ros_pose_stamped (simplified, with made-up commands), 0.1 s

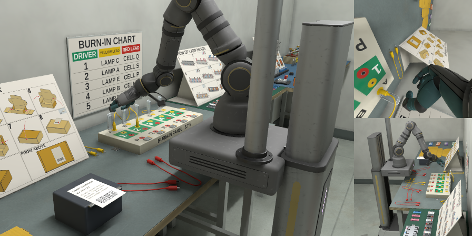R 501 31 127, 71 -19 -68, 25 97 -1, 12, tips 14 22 90, 15 57 91, 5 37 62. Base. Camera -308 905 499, 51 -80 -32, -84 -54 2
pose: {position: {x: 0.5011, y: 0.0309, z: 0.1273}, orientation: {x: 0.113, y: 0.908, z: -0.053, w: 0.399}}
gripper: {position: 0.0122}
thumb: {thumb_x: 0.0139, thumb_y: 0.0220, thumb_z: 0.0903}
index: {index_x: 0.0145, index_y: 0.0568, index_z: 0.0913}
middle: {middle_x: 0.0053, middle_y: 0.0367, middle_z: 0.0625}
base: {forward: 0.0000, left: 0.0000, turn_left: 0.000}

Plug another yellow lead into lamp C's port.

pose: {position: {x: 0.5026, y: 0.0441, z: 0.1313}, orientation: {x: 0.100, y: 0.945, z: -0.037, w: 0.309}}
gripper: {position: 0.0124}
thumb: {thumb_x: 0.0140, thumb_y: 0.0214, thumb_z: 0.0903}
index: {index_x: 0.0145, index_y: 0.0569, index_z: 0.0913}
middle: {middle_x: 0.0053, middle_y: 0.0369, middle_z: 0.0622}
base: {forward: 0.0002, left: 0.0001, turn_left: 0.000}
